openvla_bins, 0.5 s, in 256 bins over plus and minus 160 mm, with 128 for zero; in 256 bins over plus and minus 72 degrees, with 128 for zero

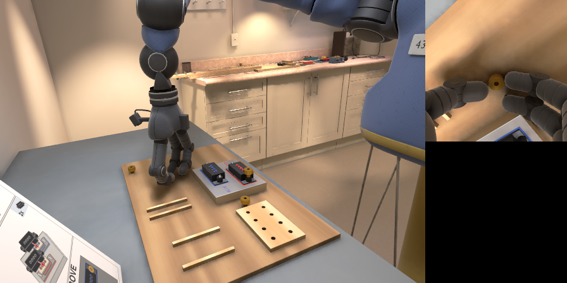R -91 84 626, 6 93 36, 29 -36 89, 17, tips 0 -21 159, 15 19 160, -15 18 160. Camera 319, -6 -93 -36

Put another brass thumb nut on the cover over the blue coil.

128 129 128 128 128 128 10 128 133 128 128 123 127 128 124 128
